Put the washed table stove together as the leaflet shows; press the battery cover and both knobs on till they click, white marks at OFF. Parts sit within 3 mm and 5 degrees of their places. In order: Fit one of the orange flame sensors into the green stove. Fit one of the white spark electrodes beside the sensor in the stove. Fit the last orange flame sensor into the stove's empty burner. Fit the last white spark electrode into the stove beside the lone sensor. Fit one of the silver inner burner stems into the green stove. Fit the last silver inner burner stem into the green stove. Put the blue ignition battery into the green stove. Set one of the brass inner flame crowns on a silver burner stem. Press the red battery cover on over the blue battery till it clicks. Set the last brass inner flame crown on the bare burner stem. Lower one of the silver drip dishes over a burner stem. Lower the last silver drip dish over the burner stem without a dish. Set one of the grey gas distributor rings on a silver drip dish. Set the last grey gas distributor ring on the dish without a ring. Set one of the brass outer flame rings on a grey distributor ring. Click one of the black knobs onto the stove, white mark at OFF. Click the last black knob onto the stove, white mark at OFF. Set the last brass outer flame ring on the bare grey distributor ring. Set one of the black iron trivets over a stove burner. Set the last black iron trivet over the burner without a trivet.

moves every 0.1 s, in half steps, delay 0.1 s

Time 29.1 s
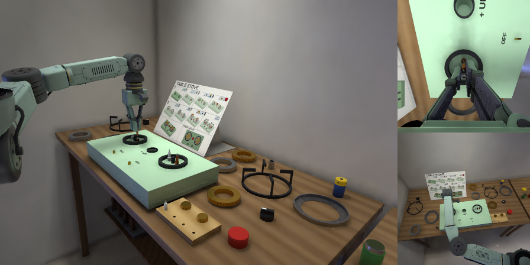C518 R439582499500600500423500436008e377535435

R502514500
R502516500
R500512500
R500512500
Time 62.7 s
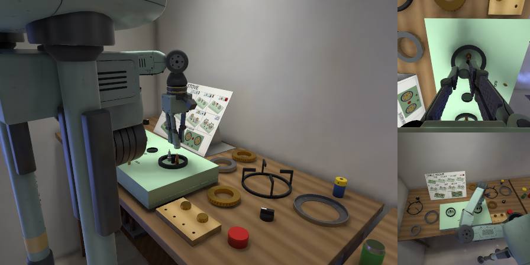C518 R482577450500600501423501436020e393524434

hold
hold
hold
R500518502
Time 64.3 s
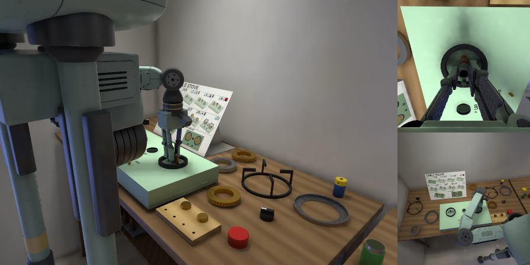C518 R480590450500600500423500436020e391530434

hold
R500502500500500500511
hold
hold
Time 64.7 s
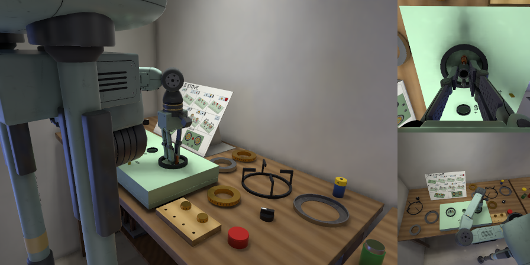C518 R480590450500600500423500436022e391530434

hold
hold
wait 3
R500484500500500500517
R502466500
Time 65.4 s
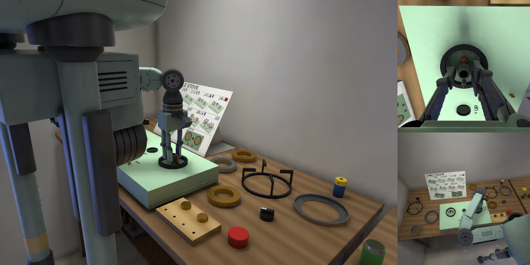C518 R480590450500600500423500436031e391530434

R510446498
R524438496
R553440492
R583452489
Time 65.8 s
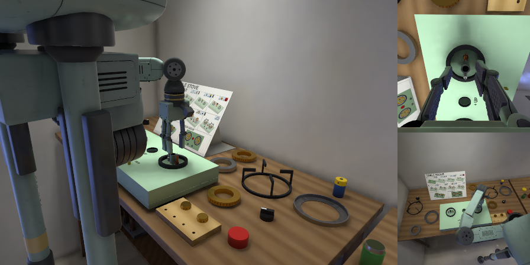C518 R483579449500600500423500436048e396523436

R601468485
R605484485e599484561
R605492483e605504562
R609498484
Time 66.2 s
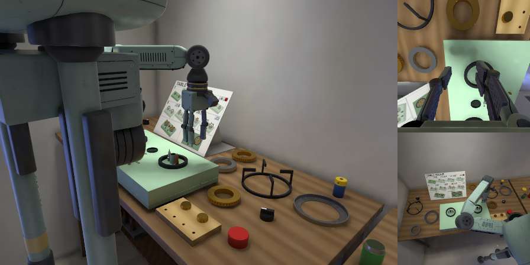C518 R504573446500600500423500436048e417519448

R609500484
R607500484
R609500484e612520534
R607500484e611528528
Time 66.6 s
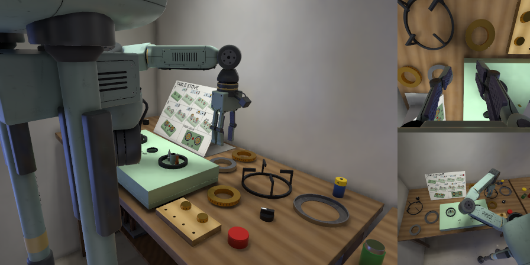C518 R524572443499600500423499436048e435517454

R609502484
R607500484
R607500484
R607500484
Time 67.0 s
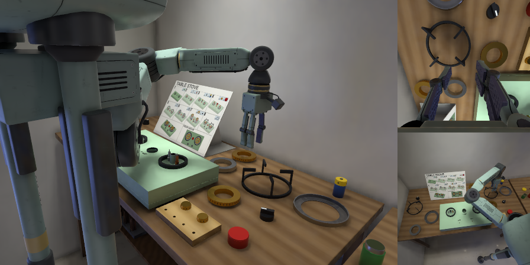C518 R549572439499600500423499436048e464520457

R609500484
R609500484
R607500486
R607500486
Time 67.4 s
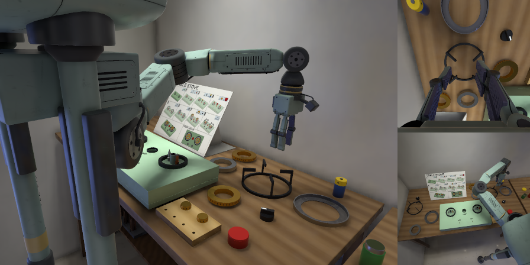C518 R569572436499600500423499436048e481520453

R607502486
R607506484
R605516486
R599528488
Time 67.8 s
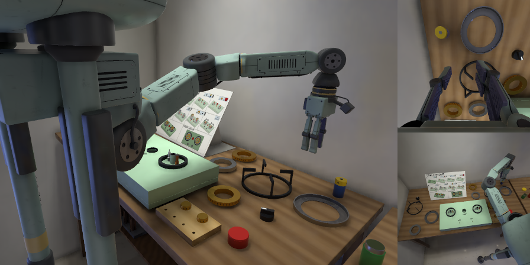C518 R594573432499600500423499436048e508524440

R586548490e576528441
R570560493
R544562498
R522554500
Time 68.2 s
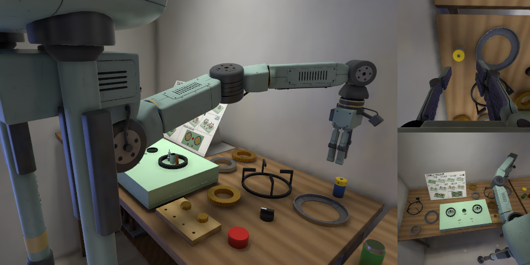C518 R610582429499600500423499436048e520529430

R507538505
R502520502500502498500
hold
hold
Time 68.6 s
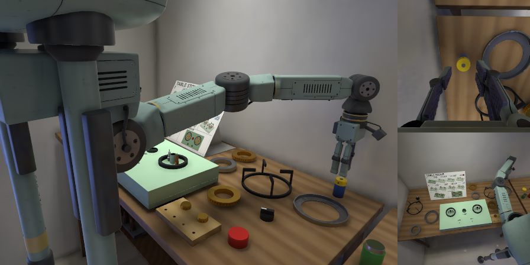C518 R613590429500600500423500436048e523534429

hold
R500514500
R502526500
R502526500
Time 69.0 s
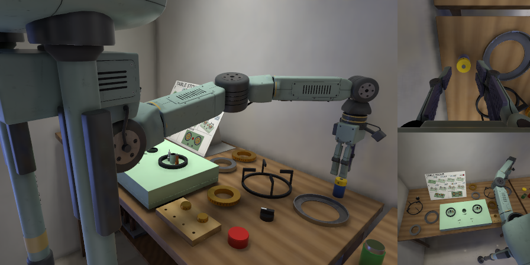C518 R613592429500600500423500437048e522534430

R502514500
R500514500
R500520500
R500518502
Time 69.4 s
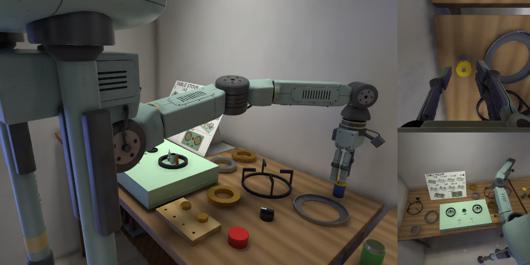C518 R613596429500600500423500436048e523536430

R500510500
R498504500
hold
hold
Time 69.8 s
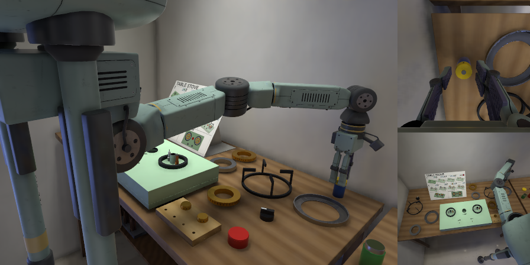C518 R613598429500600500423500436048e523537430

hold
R500500500500500500460
R500500500500500500460
R500500500500500500460
R500500500500500500460
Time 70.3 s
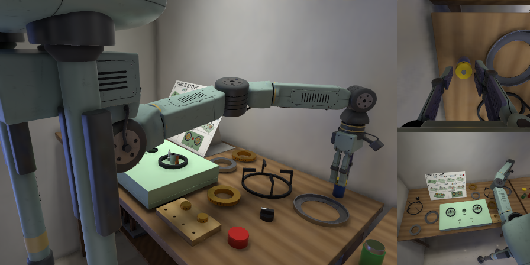C518 R613598429500600500423500436039e522537430

R500500500500500500464
hold
hold
hold
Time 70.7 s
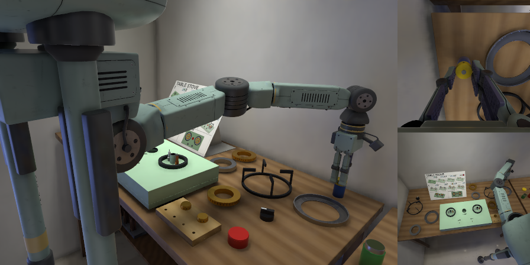C518 R613598429500600500423500436031e522537430

R500492500
R498478500
R488460502
R472446505
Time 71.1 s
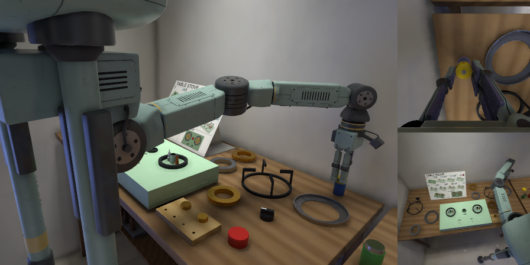C518 R613595429500600500423500437031e522537430

R453442511
R432442515
R414452518
R406458518
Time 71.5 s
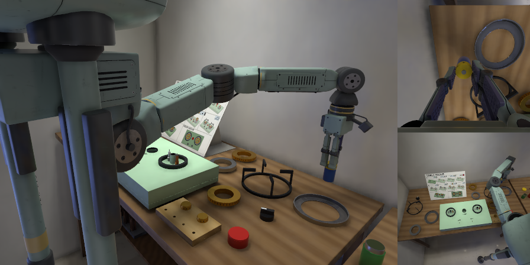C518 R601584432501600501423501437031e513529438

R404466518
R404472520
R400472521
R402474520
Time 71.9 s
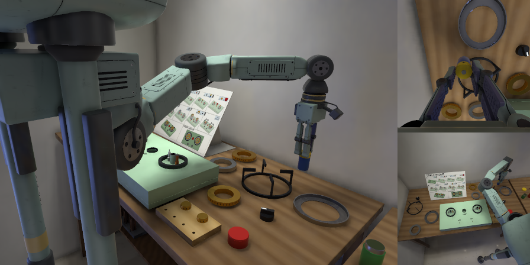C518 R579576436501600501423501437031e489521451

R402474520
R402476520
R402476520
R408478517
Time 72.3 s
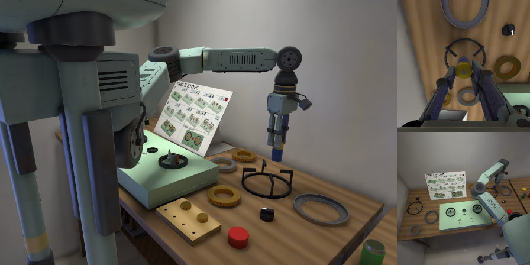C518 R561572440501600501423501436031e474518455

R418484517
R435492514e435490500
R455500508
R476504504
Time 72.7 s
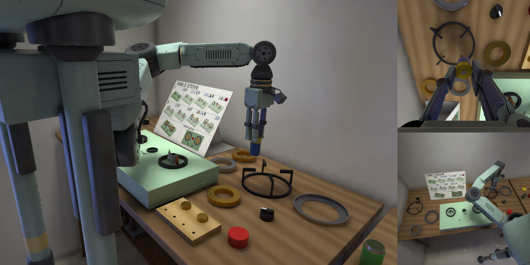C518 R544569443501600500423500436031e455516456

R492504501
R498502500
hold
hold
B499502500
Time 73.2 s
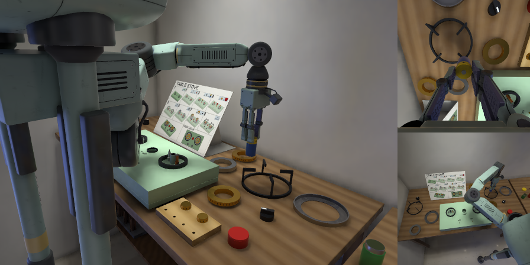C518 R543570443500600500423500436031e454516456

B499507500
B498514500
B498521500
B497527500
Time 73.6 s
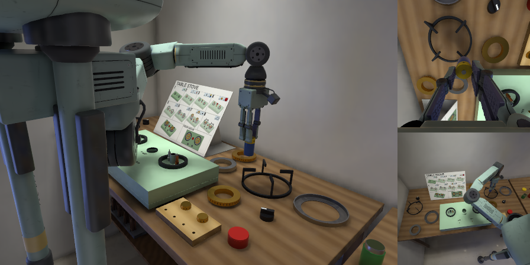C518 R540570445500600500423500436031e449516459

B497533500
B496536500
B496539500
B496541500
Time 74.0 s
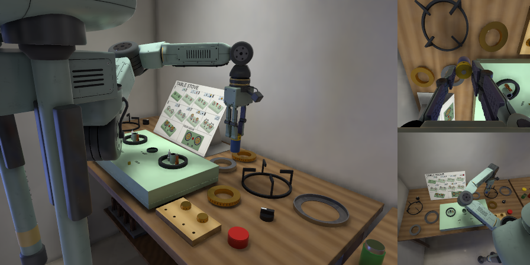C518 R528570453500600500423500436031e437516467

B496542500
B496540500
B496538499
B496533499
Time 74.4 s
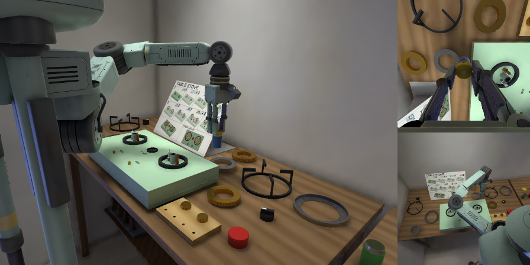C518 R515570461500600500423500436031e426516474

B497528500
B497523500
B498516500
B499508500
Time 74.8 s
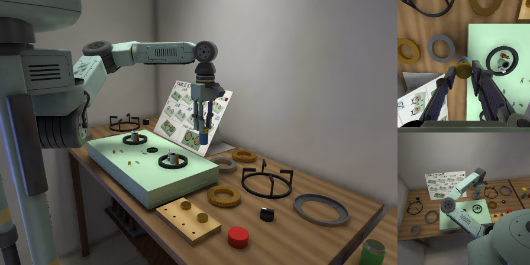C518 R504570467500600500423500437031e415516480

hold
hold
hold
hold
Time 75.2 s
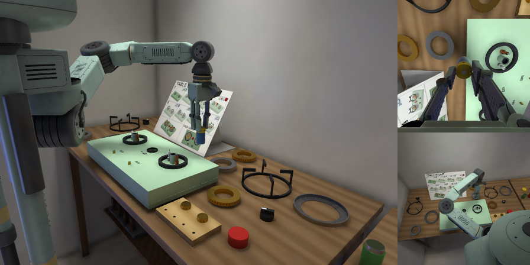C518 R503570468500600500423500437031e413516481

hold
R486500503
R469500506
R447502512
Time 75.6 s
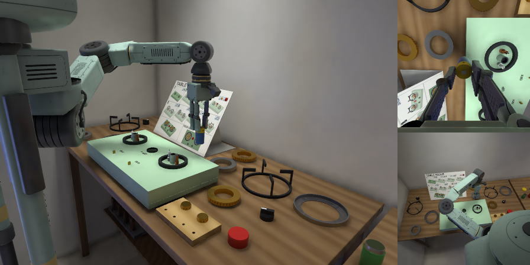C518 R501570469500600500423500437031e413516481

R432502515
R416504518
R406504520
R400504521
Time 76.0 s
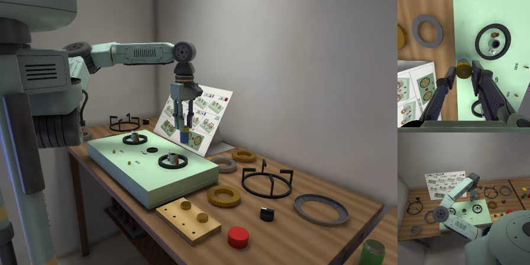C518 R483571473501600500423501437031e393518480

R400504523
R402506522
R412508518
R426512516
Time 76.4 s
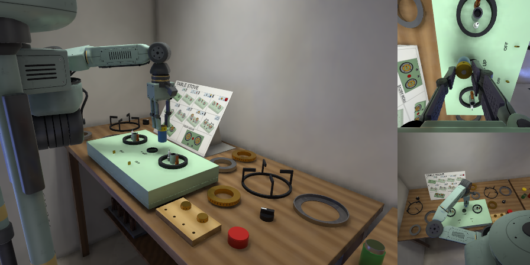C518 R463572477501600500423501437031e373523474

R443514513
R467512508
R486508503
R498504500
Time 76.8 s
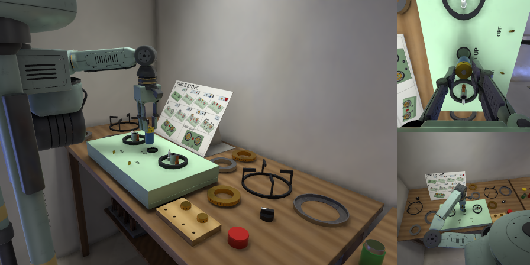C518 R455575479500600500423500437031e366526470

hold
hold
hold
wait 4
R511504492
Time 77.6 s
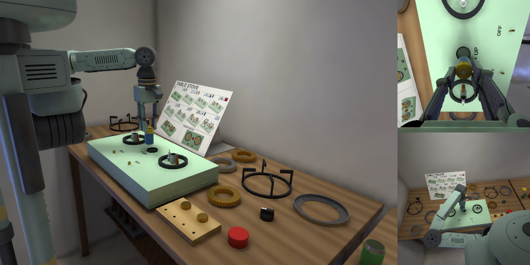C518 R455575479500600500423500437031e366526470

R517508483
R517510483
R510510490
R505512495
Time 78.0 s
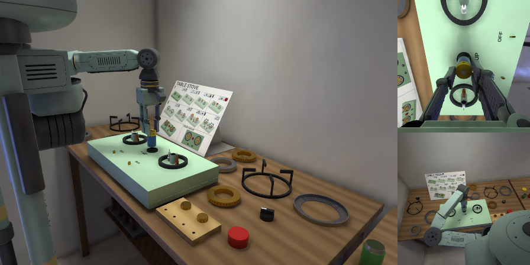C518 R458577476500600500423500437031e368526472

R502512498
R500514500
R498518500
R498526500
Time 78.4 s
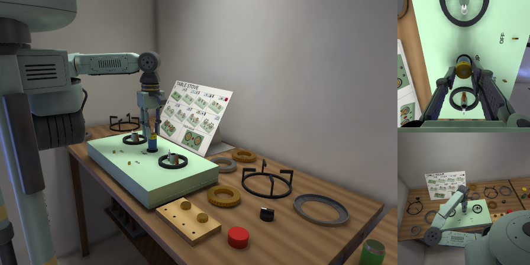C518 R458580476500600500423500437031e368527472

R500532500
R500536500
R500536500
R500530500
